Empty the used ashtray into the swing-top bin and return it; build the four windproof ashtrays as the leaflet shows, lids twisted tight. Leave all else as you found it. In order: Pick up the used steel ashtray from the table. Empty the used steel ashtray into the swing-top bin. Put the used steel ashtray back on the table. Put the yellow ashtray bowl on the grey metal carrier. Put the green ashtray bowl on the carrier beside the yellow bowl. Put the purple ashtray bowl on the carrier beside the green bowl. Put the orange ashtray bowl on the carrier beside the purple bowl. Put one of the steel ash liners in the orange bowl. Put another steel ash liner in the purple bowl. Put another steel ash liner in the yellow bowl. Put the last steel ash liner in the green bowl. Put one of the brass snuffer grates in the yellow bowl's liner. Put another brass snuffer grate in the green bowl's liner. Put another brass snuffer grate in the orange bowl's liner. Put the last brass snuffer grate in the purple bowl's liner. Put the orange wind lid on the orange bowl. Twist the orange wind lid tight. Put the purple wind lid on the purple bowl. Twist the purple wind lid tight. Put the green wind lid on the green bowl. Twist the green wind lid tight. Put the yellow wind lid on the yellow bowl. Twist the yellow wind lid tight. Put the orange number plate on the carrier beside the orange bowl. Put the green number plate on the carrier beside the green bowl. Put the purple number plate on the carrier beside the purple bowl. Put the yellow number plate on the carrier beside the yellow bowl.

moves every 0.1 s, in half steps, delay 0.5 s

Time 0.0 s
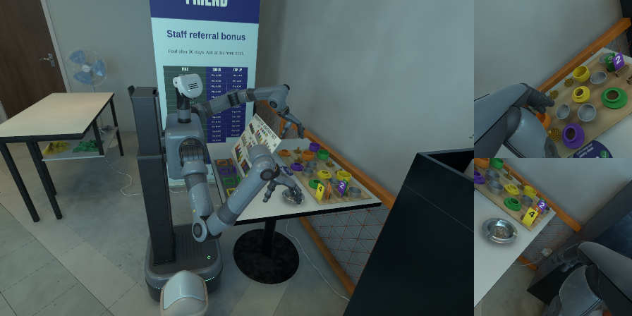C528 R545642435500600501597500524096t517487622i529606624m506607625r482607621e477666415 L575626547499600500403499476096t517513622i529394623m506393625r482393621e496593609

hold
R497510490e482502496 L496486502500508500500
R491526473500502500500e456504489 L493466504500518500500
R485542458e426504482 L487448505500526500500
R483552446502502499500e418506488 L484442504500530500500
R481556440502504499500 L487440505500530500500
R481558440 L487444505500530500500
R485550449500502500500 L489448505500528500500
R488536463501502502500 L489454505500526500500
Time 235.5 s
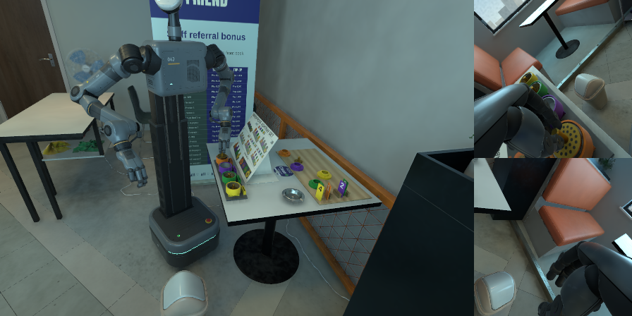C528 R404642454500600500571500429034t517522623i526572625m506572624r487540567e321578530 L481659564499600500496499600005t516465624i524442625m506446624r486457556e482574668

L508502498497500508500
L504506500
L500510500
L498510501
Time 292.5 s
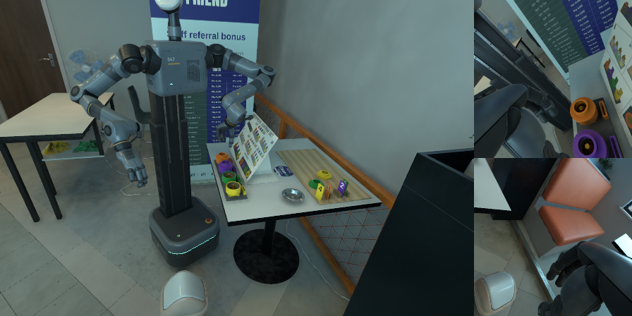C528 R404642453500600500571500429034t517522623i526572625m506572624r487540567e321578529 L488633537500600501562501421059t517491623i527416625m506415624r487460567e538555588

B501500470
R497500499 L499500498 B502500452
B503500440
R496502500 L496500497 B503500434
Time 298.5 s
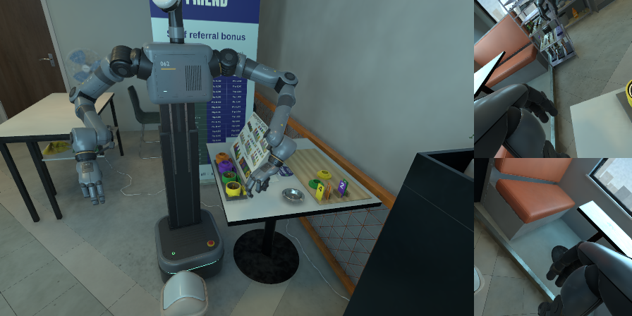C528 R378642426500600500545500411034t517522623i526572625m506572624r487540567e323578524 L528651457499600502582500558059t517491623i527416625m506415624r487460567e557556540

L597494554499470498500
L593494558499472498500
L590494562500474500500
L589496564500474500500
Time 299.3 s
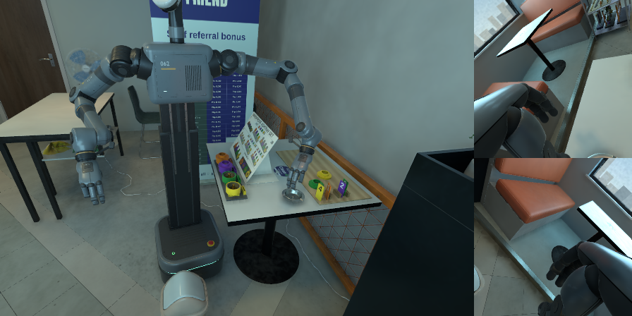C528 R378642426500600500545500411034t517522623i526572625m506572624r487540567e323578524 L567650474499600500546500589059t517491623i527416625m506415624r487460567e558545558

L573516577500476500500e492520524
L570526579500478500500e488542529
L565538579500480500500e485558523
L554554567500482500500e483566506
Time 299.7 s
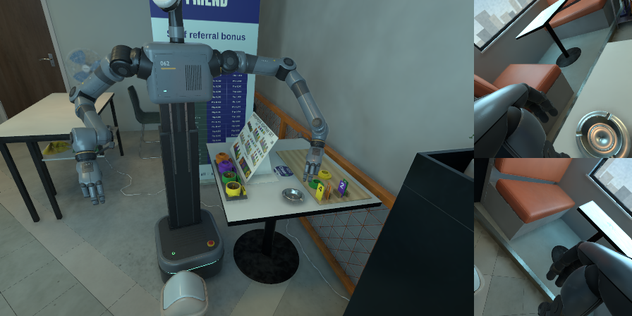C528 R378642426500600500545500411034t517522623i526572625m506572624r487540567e323578524 L586649489498600500529500596059t517491623i527416625m506415624r487460567e558543564

L540568551502484499500e486572487
L520566530502490499500e489560474
L508550512
L501526502
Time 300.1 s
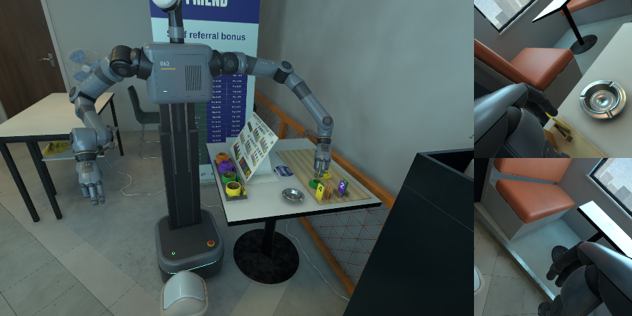C528 R378642426500600500545500411034t517522623i526572625m506572624r487540567e323578524 L605653508499600500510500600059t517491623i527416625m506415624r487460567e556547569

L500508500
hold
hold
L497512495
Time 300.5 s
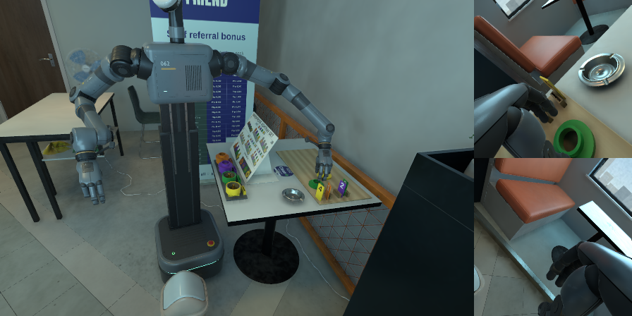C528 R378642426500600500545500411034t517522623i526572625m506572624r487540567e323578524 L612665517498600500500500600059t517491623i527416625m506415624r487460567e553561567

L496524493
L497528495
L499524498t500496500i500503500m500503500
L497516499t500494500i500505500m500505500
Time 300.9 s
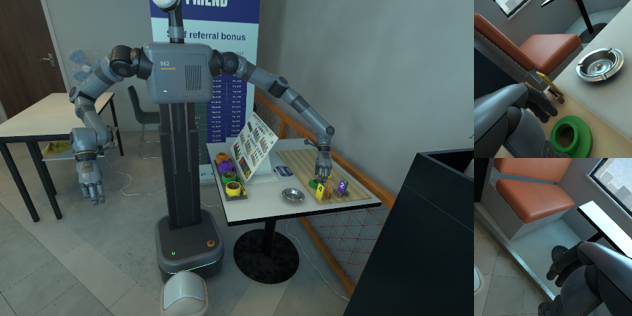C528 R378642426500600500545500411034t517522623i526572625m506572624r487540567e323578524 L612668518499600500500500600059t517491623i527416625m506415624r487460567e552565565

L498510501
Lt500495500i500505500m500505500
Lt500496500i500505500m500505500
Lt500496500i500505500m500505500
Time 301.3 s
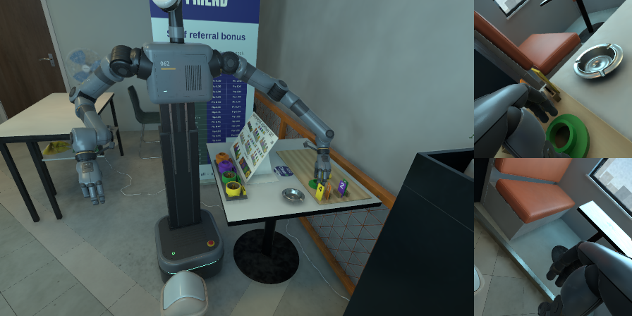C528 R378642426500600500545500411034t517522623i526572625m506572624r487540567e323578524 L612673517499600500500500600059t517491623i527416625m506415624r487460567e551568561

Lt500496500i500505500m500505500
Lt500501500i500501500m500505500
Lm500499500
Lt501494499i500503499m500501499r500500499
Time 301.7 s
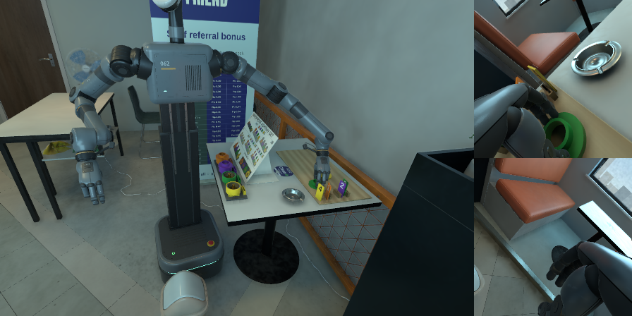C528 R378642426500600500545500411034t517522623i526572625m506572624r487540567e323578524 L611675517499600500500500600047t517485623i526422625m506421624r487460567e550571559

Lt501487499i500506499m500503499r500500497
L502498499t501484498i499507499m500507499
L502488499t501486498i499508499m500506499r500500497
L497476499t501486498i499509499m500508498r500500497
L481464494500508500500r500500497
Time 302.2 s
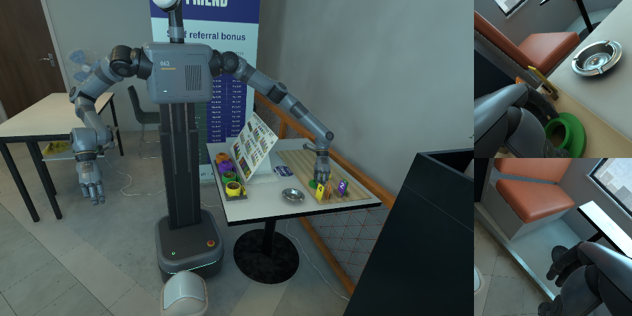C528 R378642426500600500545500411034t517522623i526572625m506572624r487540567e323578524 L611675517499600501500499600044t516485623i526424625m506425625r487460567e550571559

L460454484500520500500m500507498r500500497
L442444471500528500500r500500497
L431436461498534501500e515428528
L424434453498538501500r500499497
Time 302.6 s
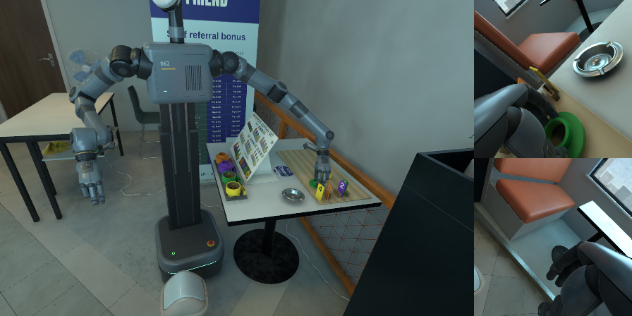C528 R378642426500600500545500411034t517522623i526572625m506572624r487540567e323578524 L612673517499600500500500600040t516482623i526425625m506426625r487460563e551570560

L423436450501538502500
L421438446501538502500
L422440444500536500500r500499499
L420446444498536501500
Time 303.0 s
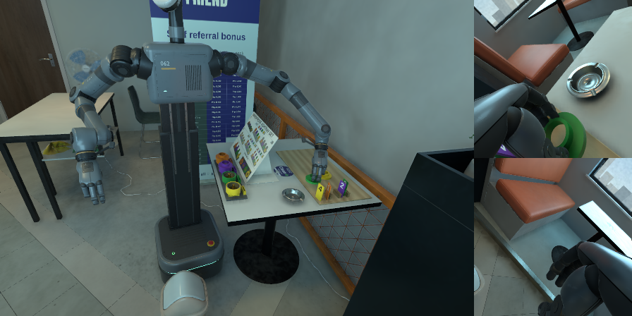C528 R378642426500600500545500411034t517522623i526572625m506572624r487540567e323578524 L602663512499600501516499599040t516482623i526425625m506427624r487460560e553559570

L418450445499536503500
L413454448501538502500e506478486
L408460453500538500500e508482485
L404470462500536500500
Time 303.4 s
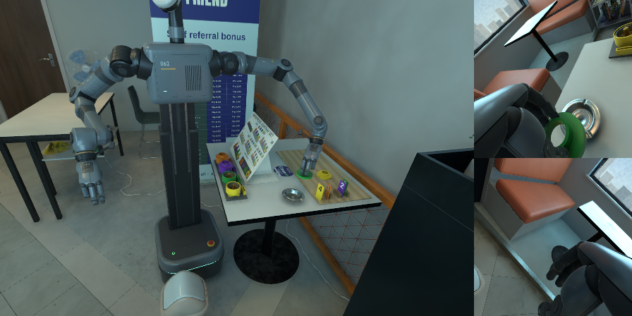C528 R378642426500600500545500411034t517522623i526572625m506572624r487540567e323578524 L585649501499600501543499590040t516482623i526425625m506427624r487459557e555545572

L399478473501536502500
L394486487499536503500
L391498502498534501500
L392510517500530500500
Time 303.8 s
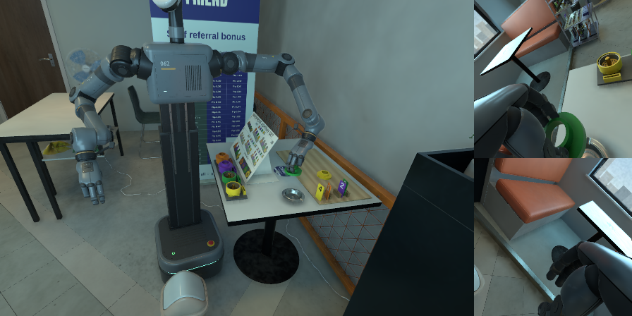C528 R378642426500600500545500411034t517522623i526572625m506572624r487540567e323578524 L567639490499600501566500575040t516482623i526425625m506427624r487458557e556538570

L396518529500528500500
L401524539500526500500
L406530548501522502500
L411536555501520502500
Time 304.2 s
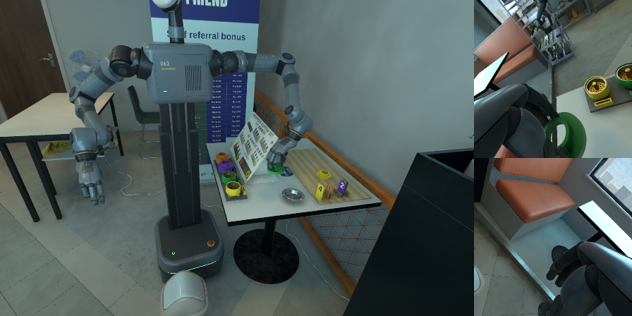C528 R378642426500600500545500411034t517522623i526572625m506572624r487540567e323578524 L544635485499600501584500554040t516482623i526425625m506427624r487458557e557538568

L416540559498520501500e496518506
L420546563498518501500e496522509
L426550562500516500500
L437552557500512500500
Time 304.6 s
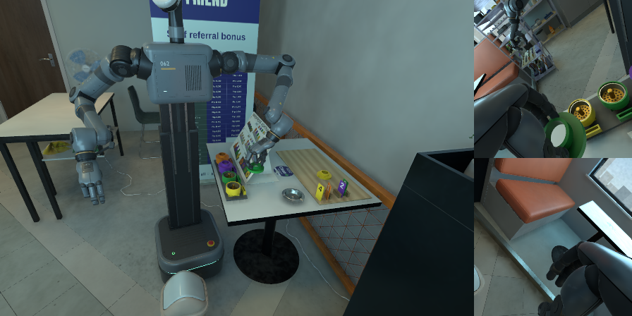C528 R378642426500600500545500411034t517522623i526572625m506572624r487540567e323578524 L522639492500600501593500536040t516482623i526425625m506427624r487458557e557539568

L447554550500510500500
L465550536500508500500
L481542521
L493524508
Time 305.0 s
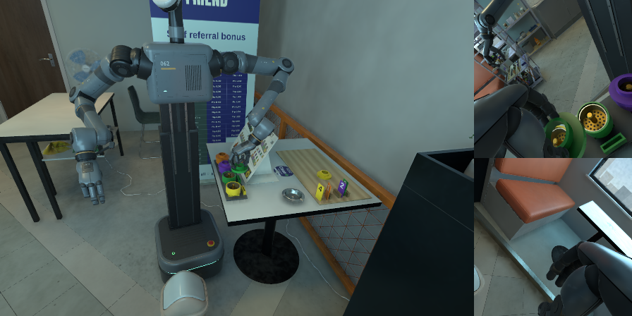C528 R378642426500600500545500411034t517522623i526572625m506572624r487540567e323578524 L504648505499600501597500523040t516482623i526425625m506427624r487458557e556544570

hold
L500500500
hold
hold
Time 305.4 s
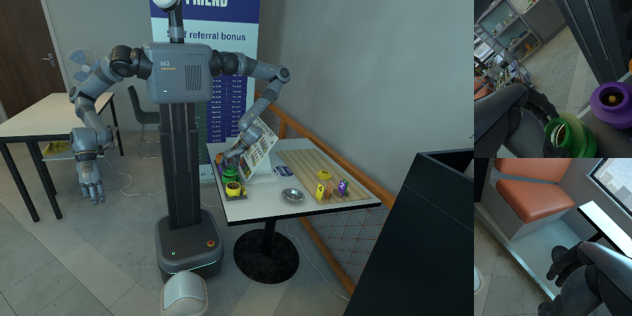C528 R378642426500600500545500411034t517522623i526572625m506572624r487540567e323578524 L494659515500600501599500516040t516482623i526425625m506427624r487458557e554553573

L501504502503500501500
L503506501
L502508499
L500506500
L500506500
L500506500
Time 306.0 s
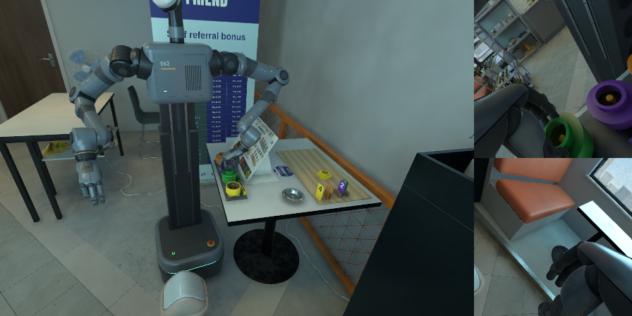C528 R378642426500600500545500411034t517522623i526572625m506572624r487540567e323578524 L494661515500600501599500516040t516482623i526425625m506427624r487458557e553556573

hold
hold
L500500500
hold
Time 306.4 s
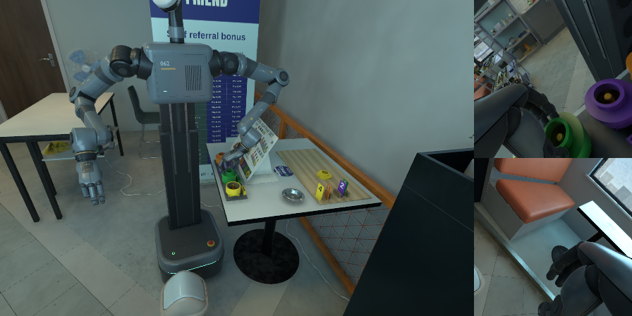C528 R378642426500600500545500411034t517522623i526572625m506572624r487540567e323578524 L494663516499600502599500516040t516482623i526425625m506427624r487458557e553557573

L500500500500508500500t502482497i499510498m500508498r500499500
L500500500500544500500t503477495i499512497m500510497
L500502500500582500500t503476495i499513498m500511497
L499502498501600502500
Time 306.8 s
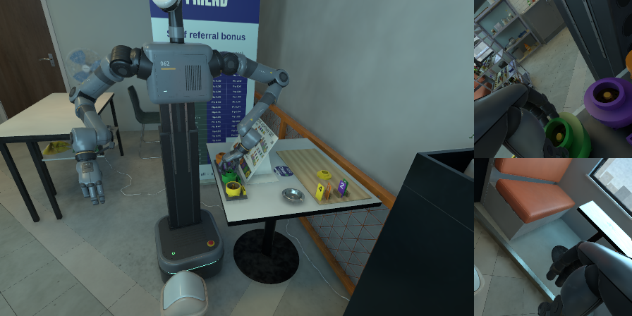C528 R378642426500600500545500411034t517522623i526572625m506572624r487540567e323578524 L494664516499600502599500516040t516482623i526425625m506427624r487458557e552558573

L499502498503604501500i499513498
L498502501503604501500i499513497
L498502501500604500500t501477495
L498502501500604500500
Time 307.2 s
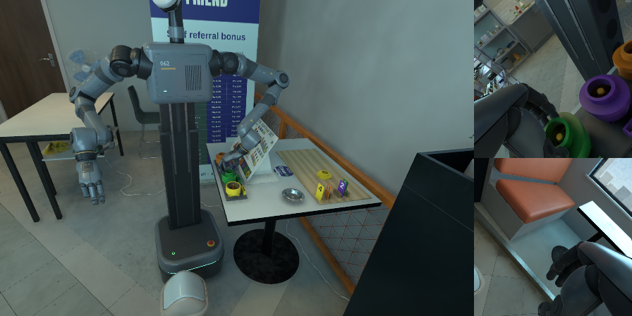C528 R378642426500600500545500411034t517522623i526572625m506572624r487540567e323578524 L494664516500600502600500494039t517482623i526425625m506427624r486457557e553559570

L498502501500602500500
L500502500501602502500
L498502501501604502500
L498502501500604500500
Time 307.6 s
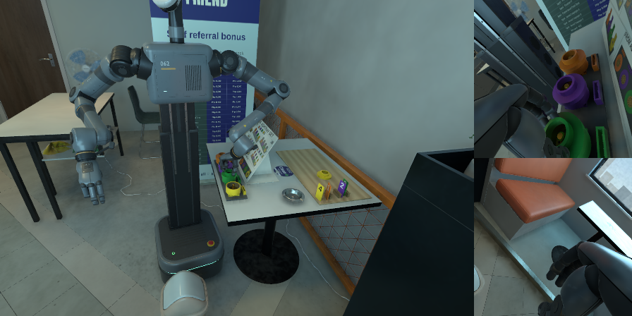C528 R378642426500600500545500411034t517522623i526572625m506572624r487540567e323578524 L493664516500600502567502425039t517482624i526425625m506427624r486457557e552569555

L498502501500602500500
L496502502499602503500e488486428
L498502501499596503500t501482496i499510498m500508497e489468409
L500502500500560500500t500494499i500503499m500503499
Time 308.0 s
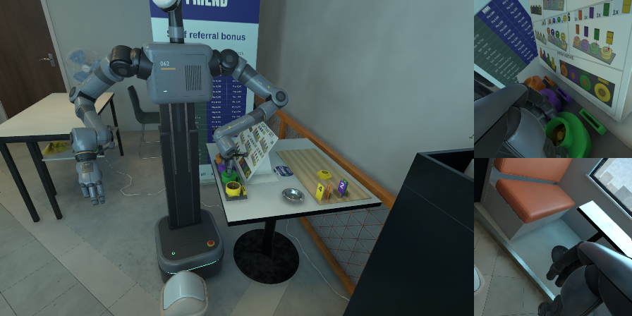C528 R378642426500600500545500411034t517522623i526572625m506572624r487540567e323578524 L493664516500600502505502400039t517482624i526425625m506427624r486457557e548575541

L497500499500522500500t500501500i500499500m500499500
Lt500501500i500499500m500499500
Lt500502500i500499500m500499500
Lt500502500i500498500m500498500
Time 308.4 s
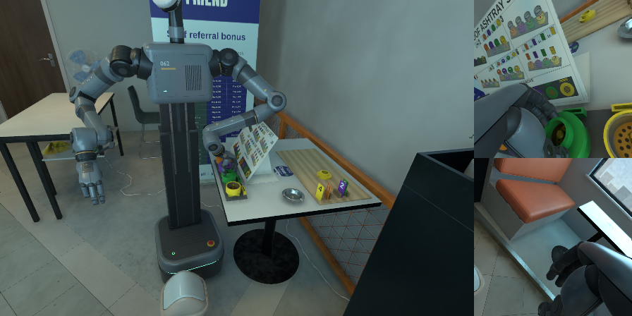C528 R378642426500600500545500411034t517522623i526572625m506572624r487540567e323578524 L493664516500600501427501432039t517482624i526425625m506427624r486457557e545575528

Lt500506500i500495500m500494500r500501501
L500500500t500506500i501493500m500491500r500501505
Li500495500m500493500r500503507
Li500498500m500497500r500502507
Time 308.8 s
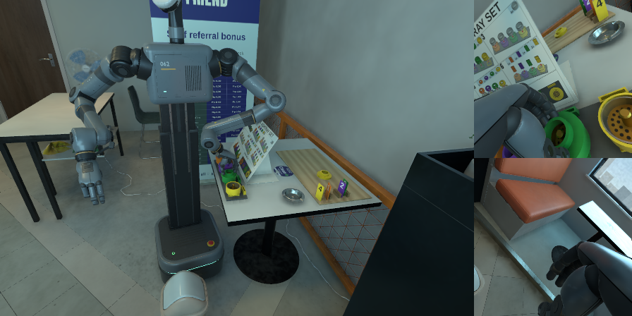C528 R378642426500600500545500411034t517522623i526572625m506572624r487540567e323579524 L493664516500600501416501446043t517483624i526423625m506425624r486457557e544573520

L501500502500492500500r500501505
L500500500500456500500i500501500r500500503
L502498499500420500500r500500502
L502496499500402500500
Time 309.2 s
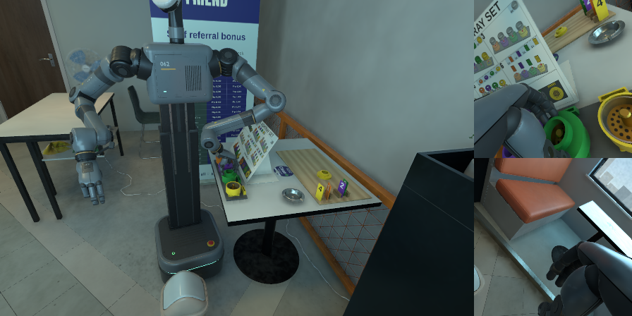C528 R378642426500600500545500411034t517522623i526572625m506572624r487540567e323578524 L493664516500600501416501446055t517489624i527417625m506418624r487458559e544573520

L502498499500398500500
L502500499500400500500
L500500500502400499500
L500500500500400500500
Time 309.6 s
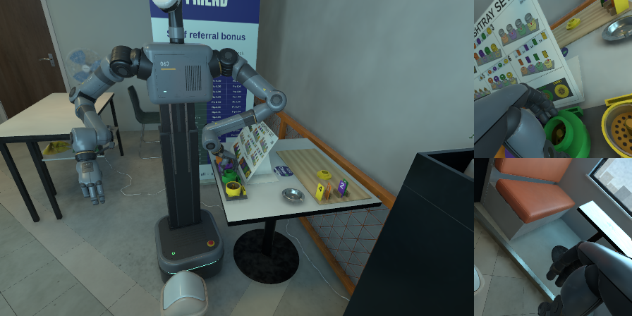C528 R378642426500600500545500411034t517522623i526572625m506572624r487540567e323578524 L493664516500600501430501429057t517490623i527417625m506416624r487460566e544573522

L502500499500400500500
L502500499500400500500
L500500500499398498500
L501500502499400498500e513458570
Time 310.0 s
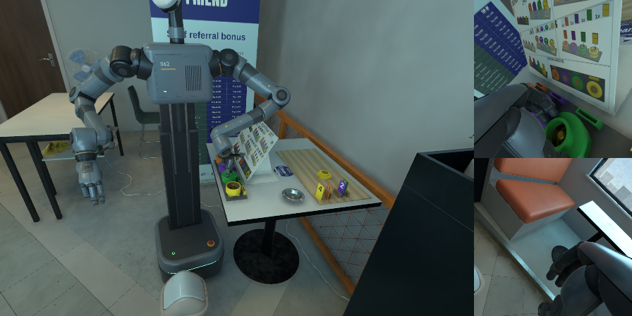C528 R378642426500600500545500411034t517522623i526572625m506572624r487540567e323578524 L493664516500600501498501400057t517490623i527417625m506416624r487460566e549571532

L501500502497400499500t500497500i500503500m500503500
L500502500497400499500t500495500i500505500m500505500
L501504502498406501500t500495500m500505500
L499502503498442501500t500495500i500505500m500505500
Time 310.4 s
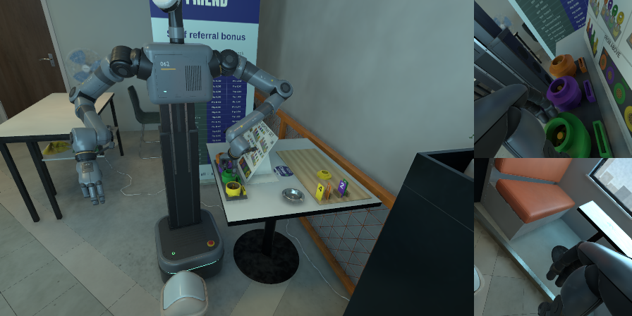C528 R378642426500600500545500411034t517522623i526572625m506572624r487540567e323578524 L493664516500600502568501427057t517490623i527417625m506416624r487460566e553566546

L498500501498480501500t500496500i500505500m500505500
Lt500496500i500505500m500505500
Lt500501500i500505500m500505500
Li500499500m500505500
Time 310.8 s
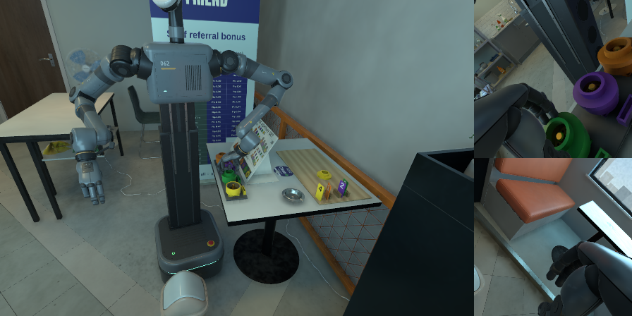C528 R378642426500600500545500411034t517522623i526572625m506572624r487540567e323578524 L494664516501600503600500493050t517487624i527420625m506420625r487460566e555558561

Lt500494499i500502499m500502499
Lt501484498i500506499m500504499r500500498
Lt502475495i499511498m500508497r500500497
L500500500500508500500t502472493i499514497m500512496
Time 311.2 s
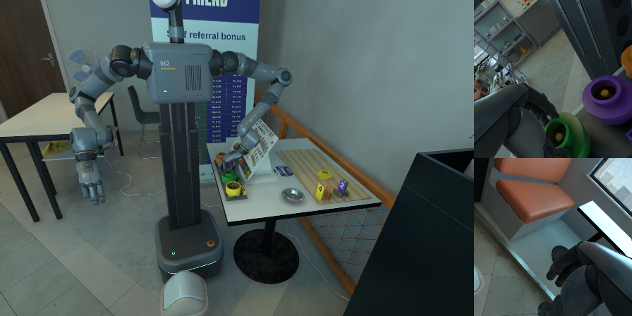C528 R378642426500600500545500411034t517522623i526572625m506572624r487540567e323578524 L494664516500600502599500511043t517484624i526425625m506425625r487460566e555555566

L498504501500542500500t503469492i499516497m500514495r500500497
L498510501500580500500i499517496m500515495r500500497
L498512501500598500500
L498512501500602500500t503469491m500513496r500500497
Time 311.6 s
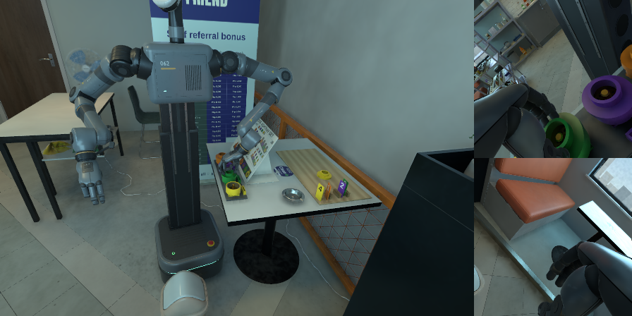C528 R378642426500600500545500411034t517522623i526572625m506572624r487540567e323578524 L494664516500600502599500510041t517483623i526425624m506426625r487460566e555555566

L500512500503602501500
L500512500503602501500
L500512500500602500500m500513496r500499498
L501510502500602500500
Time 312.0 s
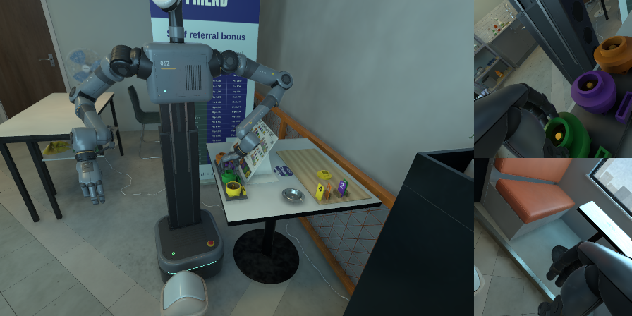C528 R378642426500600500545500411034t517522623i526572625m506572624r487540567e323578524 L493665516500600501596500471039t517482623i526426624m506428624r487460562e555558561

L500510500501602502500
L500512500501602502500i499516497r500499499
L500510500500588500500
L500510500500562500500
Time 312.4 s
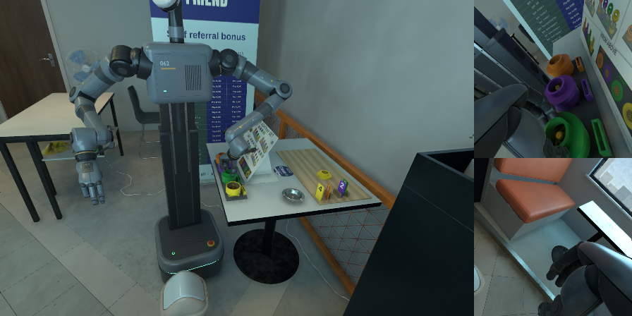C528 R378642426500600500545500411034t517522623i526572625m506572624r487540567e323578524 L493665516500600501550501413039t517482623i526426624m506428624r487460559e553567546

L502512499500544500500r500499499
L504512498500540500500
L504512498500534500500
L504510498500524500500t496470492
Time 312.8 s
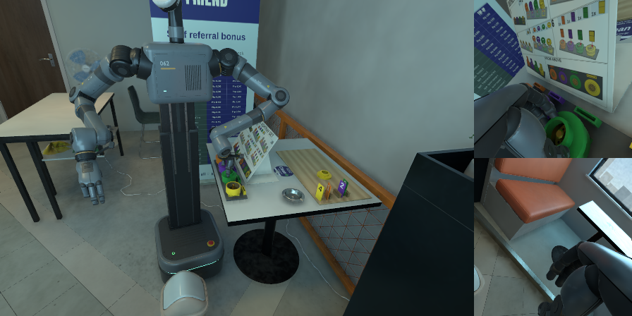C528 R378642426500600500545500411034t517522623i526572625m506572624r487540567e323578524 L493665516500600501486501401038t519481623i526425624m506428624r487459558e548572533

L504512498498518501500
L505512497498516501500
L504500498500496500500t497470491
hold
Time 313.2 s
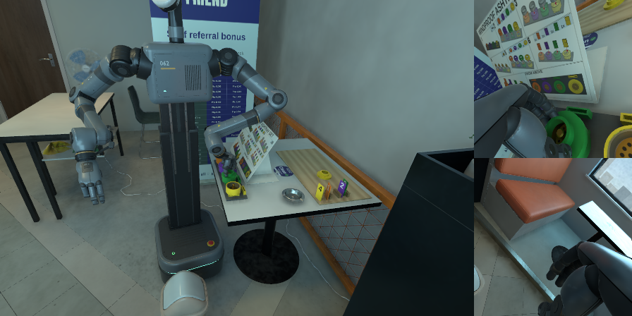C528 R378642426500600500545500411034t517522623i526572625m506572624r487540567e323578524 L493665516500600501448501415038t522481623i526425625m506428624r486457557e546574527

hold
L502502499
hold
Lt498481496i499511498m500507497
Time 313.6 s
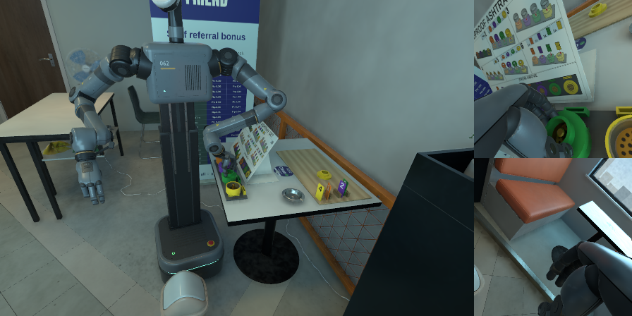C528 R378642426500600500545500411034t517522623i526572625m506572624r487540567e323578524 L493665517501600501441501420038t524481623i526424625m506429624r486457557e545574526

Lt499497500i500502500m500501500
L502500499t500501500i500499500m500499500
Lt500501500i500499500m500499500
Lt499501500i500498500m500498500
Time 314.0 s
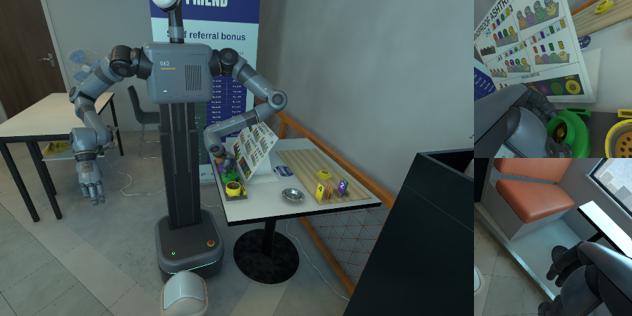C528 R378642426500600500545500411034t517522623i526572625m506572624r487540567e323578524 L493665516501600501444501417038t523481623i526424625m506429624r486457557e545574526

Lt499502500i500498500m500498500
L501500497t497507500i501493500m500491500r500501503
Lt495508500m500489500r500501505
L502500499t495505500i500497500r500501505
L502500499t496501500m500497500r500501506
L502490499r500501505
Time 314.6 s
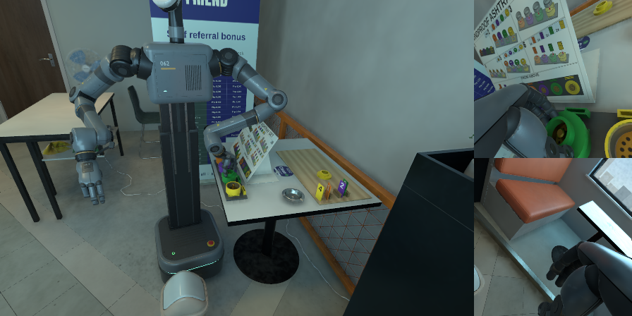C528 R378642426500600500545500411034t517522623i526572625m506572624r487540567e323578524 L493665516501600501443501418043t524484623i526422625m506426624r486457557e545574526

L502466499r500501504
L500456500500484500500
L500472500500444500500
L500490500500410500500r500500501
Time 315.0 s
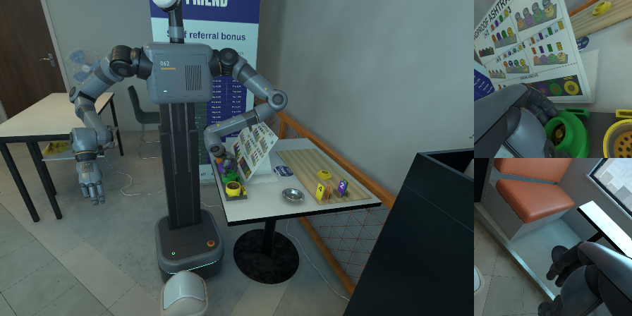C528 R378642426500600500545500411034t517522623i526572625m506572624r487540567e323578524 L494665516501600501443501418058t519491623i527416625m506416624r487458561e545573526

L503498501500398500500
L503498501499396503500
L502498499499396503500
L502496499500396500500
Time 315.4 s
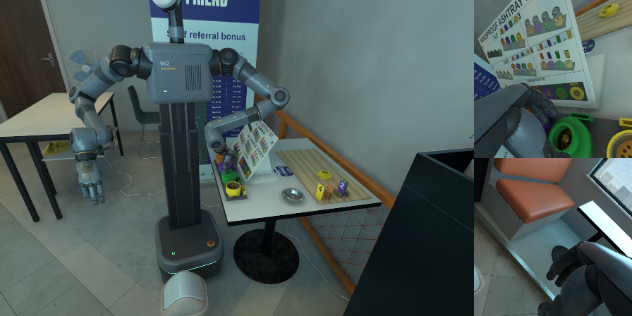C528 R378642426500600500545500411034t517522623i526572625m506572624r487540567e323578524 L494658516500600501452501412057t517490623i527417625m506416624r487460566e548571527

L501496502500396500500
L501498502498394501500
L503498501498394501500
L505494493498408501500t500501500i500499500m500499500
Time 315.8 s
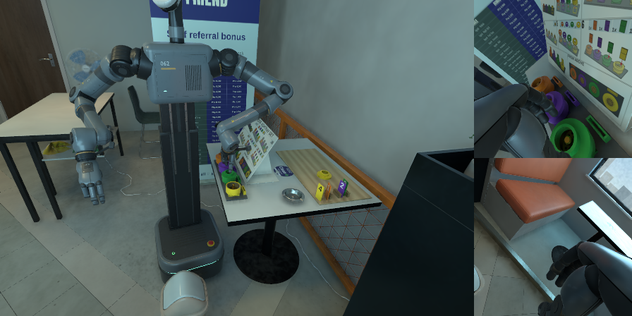C528 R378642426500600500545500411034t517522623i526572625m506572624r487540567e323578524 L494657516500600501525501403057t517490623i527417625m506417624r487460567e552566539

L512486471498438501500
L523482448498462501500
L536480430498468501500
L548478423500466500500e506482486
